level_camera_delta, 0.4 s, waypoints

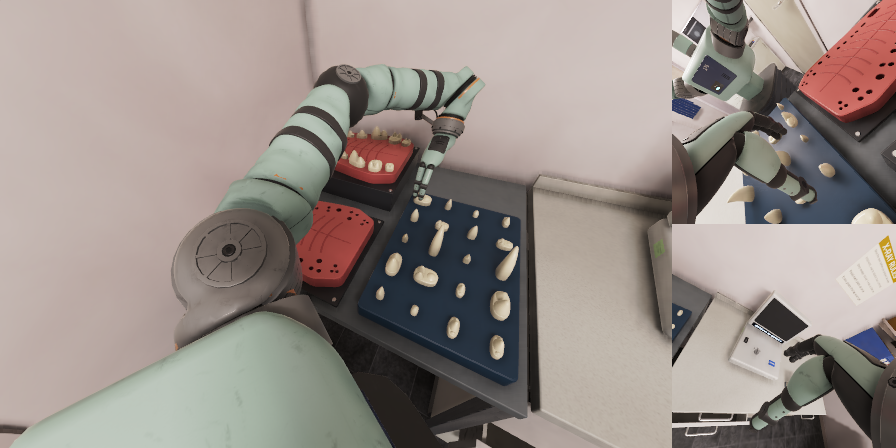R 434 -21 -19, 0 100 0, 85 0 52, 81, tips 13 -10 103, 18 89 104, 3 90 105. L 193 348 464, 0 100 0, 49 0 87, 78, tips 13 7 104, 20 -82 105, 5 -85 105. Base. Head 58 44. Camera 468, -4 71 70, 100 6 0

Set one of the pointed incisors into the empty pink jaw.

R500500501 L500576501500500500465t500480500i500519500m500520500 B500500500
